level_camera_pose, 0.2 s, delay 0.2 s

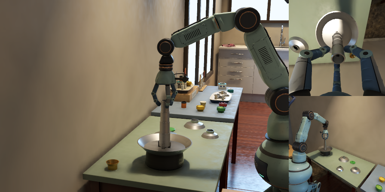R 95 369 1538, 1 100 -1, -79 0 -62, 43, tips 0 -29 147, 26 14 147, -26 15 146. Base. Camera 650, 0 21 98, 100 0 0
R524592635501600499421500438043t500500500i500500500m500500500 B500500500

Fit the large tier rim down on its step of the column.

R524589635501600499421500438042m500499500
